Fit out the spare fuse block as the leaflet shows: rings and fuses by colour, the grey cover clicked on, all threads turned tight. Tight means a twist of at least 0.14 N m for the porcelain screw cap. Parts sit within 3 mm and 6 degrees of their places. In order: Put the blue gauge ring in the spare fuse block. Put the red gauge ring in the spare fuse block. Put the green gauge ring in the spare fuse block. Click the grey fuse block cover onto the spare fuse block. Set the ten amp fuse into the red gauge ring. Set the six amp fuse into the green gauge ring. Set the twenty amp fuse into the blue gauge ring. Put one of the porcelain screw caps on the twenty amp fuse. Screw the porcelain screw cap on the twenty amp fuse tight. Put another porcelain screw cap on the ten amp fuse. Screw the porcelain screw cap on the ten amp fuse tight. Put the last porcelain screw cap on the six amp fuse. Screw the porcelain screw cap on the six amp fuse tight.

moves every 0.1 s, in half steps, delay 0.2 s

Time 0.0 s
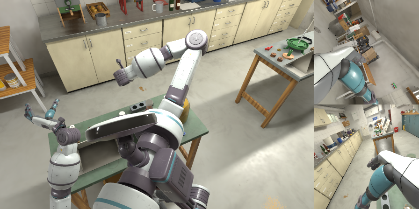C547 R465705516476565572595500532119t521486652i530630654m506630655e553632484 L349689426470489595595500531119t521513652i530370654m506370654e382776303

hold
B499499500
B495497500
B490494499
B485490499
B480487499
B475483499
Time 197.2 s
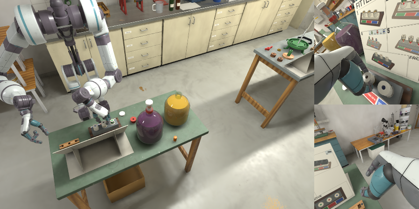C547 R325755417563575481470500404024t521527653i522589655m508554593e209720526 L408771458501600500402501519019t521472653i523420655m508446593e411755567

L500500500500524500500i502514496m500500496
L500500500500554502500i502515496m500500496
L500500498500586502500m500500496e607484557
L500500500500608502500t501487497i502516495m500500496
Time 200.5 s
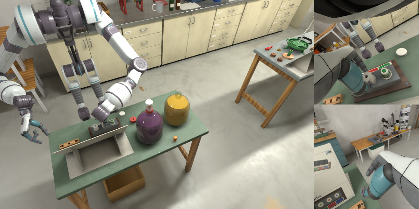C547 R325755417563575481470500404024t521527653i522589655m508554593e209720526 L407771459500600500558500418019t521470653i523418655m509445579e467706531

L500502500500432500500t501503500
L502500500500404500500t500501500i499498500m500500501
L502502500498388500500t499499500i499496500m500501507
L502500500496386501500m500502509
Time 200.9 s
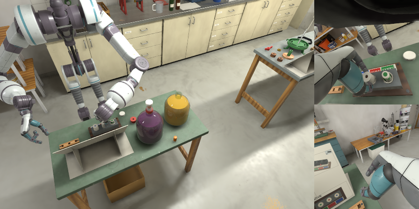C547 R325755417563575481471500404024t521527653i522589655m508554593e209720526 L406772458501600501583500444023t522473653i523416655m509445579e472709541

L500500502497390503500m500501509e536522611
L502498500497394503500m500500503
L502498500496400501500m500500503
L500500500496406501500m500500503
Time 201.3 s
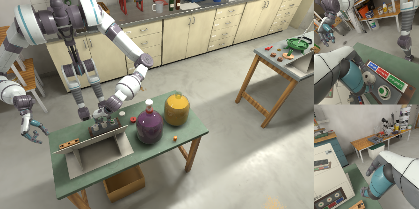C547 R325755417563575481471500404024t521527653i522589655m508554593e209720526 L407772458502600501600498509023t521472653i522412655m509447588e477713557

L500500502496408501500
L500500502496408501500m500499502
L500500502496408499500e454562559
L498500500496404499500
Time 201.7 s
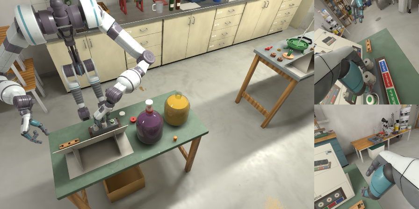C547 R325755417563575481471500404024t521527653i522589655m508554593e209720526 L407771458501600502571498570023t521472653i522412655m509447592e479718573

L500502500498398498500
L500500500497392497500
L500500500499386496500
L500500500499384496500
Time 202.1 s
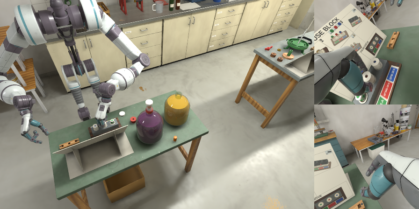C547 R325755417563575481471500404024t521527653i522589655m508554593e209720526 L407771458499600501512499599023t521472653i522412655m509446593e466732583

L500500500501384494500e351568457
L498500502501386494500
L498500502501386494500e358538429
L497504503503406495500
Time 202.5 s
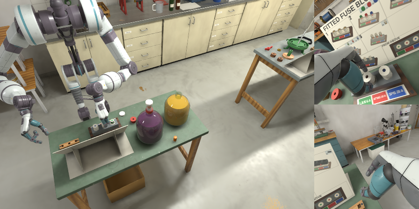C547 R325755417563575481470500404024t521527653i522589655m508554593e209720526 L408771458497600500437498577023t521472653i522412655m509446593e439749580

L496500501503436495500e411512450
L500498500503466495500
L500500502503486495500
hold
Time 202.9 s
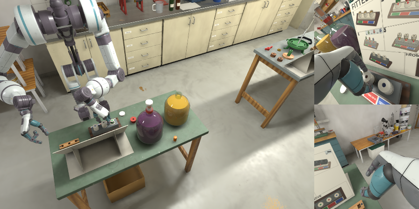C547 R325755417563575481470500404024t521527653i522589655m508554593e209720526 L407771458498600499403499523023t521472653i522412655m509446593e415754569

hold
Li500501500
L498500498t500497500i500505500
Lt501496500i501505500
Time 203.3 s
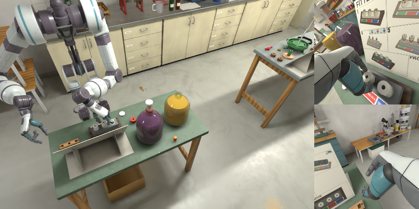C547 R325755417563575481470500404024t521527653i522589655m508554593e209720526 L408771459500600500402500517023t521472653i522412655m509446593e412754567

L500500500500502500500i501506500
Lt500502500i501505500
Li500505500
L500500500500502500500t500498500i500502499
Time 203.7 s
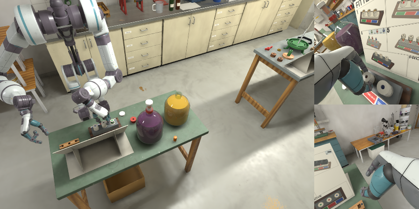C547 R325755417563575481470500404024t521527653i522589655m508554593e209720526 L407771458500600501402500518018t521470653i523417655m509446593e412754567

L500500500500506500500t501491499i501508498m500500498
L498500500500514500500t501485497i502513496m500501496
L500500500500530500500t501484497i502516496
L500500498500564500500i503516495m500500496
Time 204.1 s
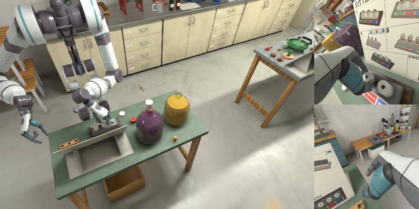C547 R325755417563575481470500404024t521527653i522589655m508554593e209720526 L407771458500600501402500521016t522470653i523420655m509446592e414754568

L500500498500594500500m500500496
L500500500498610502500m500500496e641464565
L500500500499616504500t502485496m500500496
L500500500499616504500
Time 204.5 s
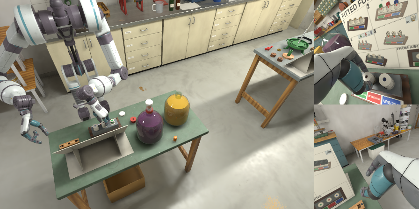C547 R325755417563575481471500404024t521527653i522589655m508554593e209720526 L407771458502600501418501557015t521469653i524421654m509446587e426753575

L498500498499616504500m500500496e645418528
L498500500501612504500
L500498500501610506500
L500498500501604506500m500499498
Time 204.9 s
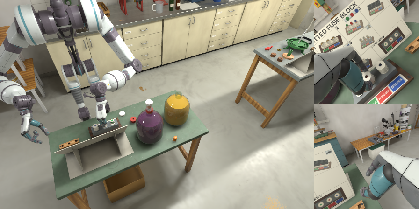C547 R325755417563575481470500404024t521527653i522589655m508554593e209720526 L407772458503600501486500599015t521468653i524421654m509446582e456740583

L500498500501596506500
L500498502501592506500
L500498502503592505500
L500498500503592503500
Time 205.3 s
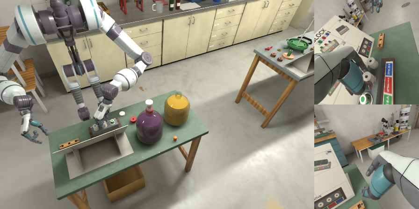C547 R325755417563575481470500404024t521527653i522589655m508554593e209720526 L407772458503600500556499583015t522468653i524420654m509445579e476722578

L500498500503596503500
L500498500504602501500
L500500500504608501500
L500498500504612499500
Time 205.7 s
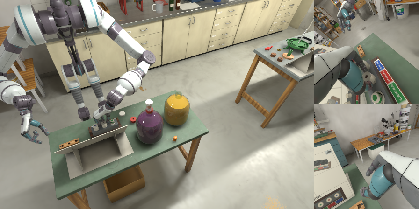C547 R325755417563575481470500404024t521527653i522589655m508554593e209720526 L406772458501600499597500523015t522468653i524420654m509445579e479712559

L500498500504614499500
L500498500503614497500
L500498500503594497500
L500498500503566497500
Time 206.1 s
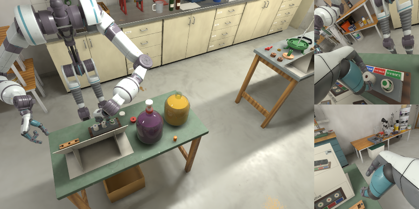C547 R325755417563575481470500404024t521527653i522589655m508554593e209720526 L406772458499600499590500457015t522468653i524420654m509445579e474709543

L502498500503536497500
hold
hold
L500498500500500498500t501487497i502515496m500499500
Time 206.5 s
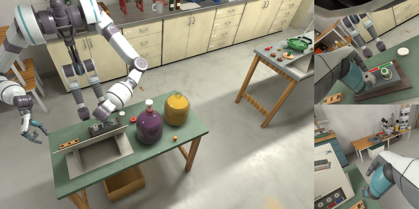C547 R325755417563575481470500404024t521527653i522589655m508554593e209720526 L406772459499600500557501418015t522468653i524420654m509445579e468705531

Lt501494499i501507499
Lt501500500i500499500m500501500
Lt500501500m500501500
L500500500500498500500
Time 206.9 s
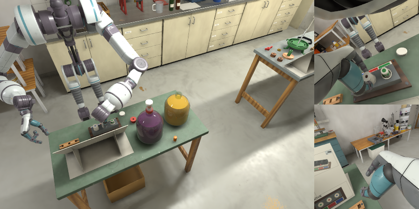C547 R325755417563575481470500404024t521527653i522589655m508554593e209720526 L406772459500600500557500418016t522468653i524420655m509444579e468705530

L500500500500492500500t500501500i500500499
L500500500500480500500t500502500i500499500
L500500498500462500500t500503500i500497500
L500500498500432500500e528516555
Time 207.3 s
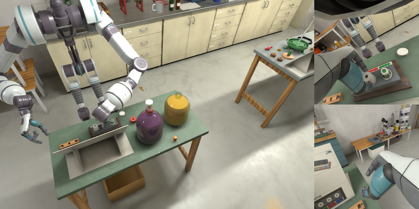C547 R325755417563575481470500404024t521527653i522589655m508554593e209720526 L406772459500600500560500420019t522470653i524418654m509445579e468705531

L502500500498404500500t500501500
L502500502498390500500t500499500i499498500m500501506
L502500502498386502500t500499500i499498500m500500507
L500500500497390503500i499498500m500500508
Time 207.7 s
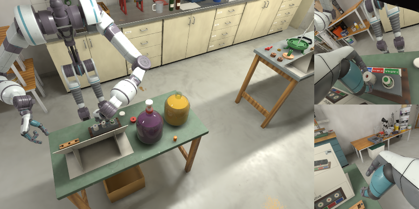C547 R325755417563575481471500404024t521527653i522589655m508554593e209720526 L406772458502600501592499461022t522472653i524415655m509445579e472709541

L502500500497394503500m500500508
L500500500497400503500
L500500502496404501500
L500500500496408501500i500499500
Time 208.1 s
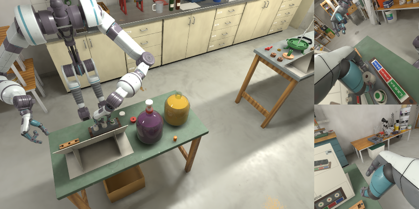C547 R325755417563575481471500404024t521527653i522589655m508554593e209720526 L407772458501600502593498536022t522472653i523413654m509446590e479714562

L500498500496410501500t500501500m500499501
L500500500496410499500
L500500500496404499500
L500500502498396498500
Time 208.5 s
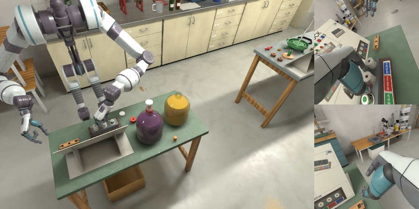C547 R325755417563575481471500404024t521527653i522589655m508554593e209720526 L407772458500600502546499589023t522472653i523412655m509446592e475723579

L500500500497390497500
L498500500499386496500
L498500500499386496500
L500500500499386494500e354568458
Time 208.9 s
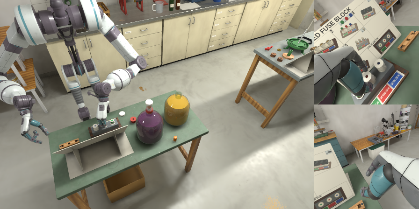C547 R325755417563575481471500404024t521527653i522589655m508554593e209720526 L407772458498600501482499598024t522472653i523412655m509445593e461736583

L500500502501386494500
L498500502503386495500e356540429
L495502503503406495500
L496500499503434493500
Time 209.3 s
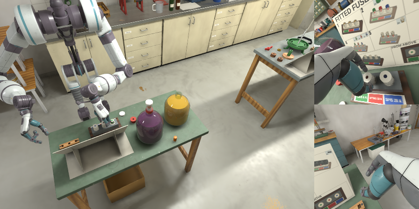C547 R325755417563575481470500404024t521527653i522589655m508554593e209720526 L408772458498600499412498547024t522473653i523412655m509445593e425753574

L498500500503464495500e443506472
hold
hold
hold
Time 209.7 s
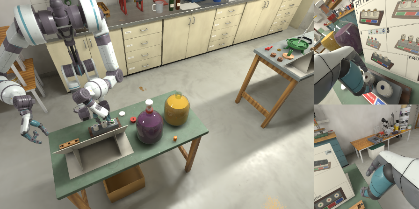C547 R325755417563575481470500404024t521527653i522589655m508554593e209720526 L407772458499600500402499517024t522473653i523412655m509445593e413754567

L502498498500500498500
Lt500497500i500503500
L500500500500502498500t500496500i500504500
L500500502i500504500
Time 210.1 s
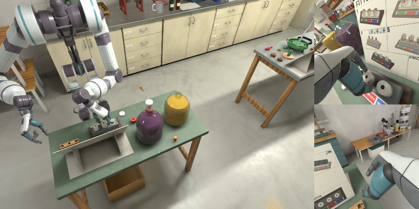C547 R325755417563575481470500404024t521527653i522589655m508554593e209720526 L407772458500600500401500517024t522473653i523412655m509445593e412754567

Lt499502500i500504500
L502500500500502500500i500504500
Li500504500
L500500500500504500500i500504500
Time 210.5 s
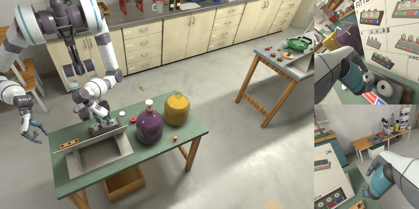C547 R325755417563575481470500404024t521527653i522589655m508554593e209720526 L408772458501600500402501519020t521472653i523418655m509445593e413754567

L498500500500514500500i500504500
L498500500500530500500t500499500i500501500
L500500498500560500500t501491499i501508498m500500498
L502500498500586502500t502482497i503517495m500501496e608478554
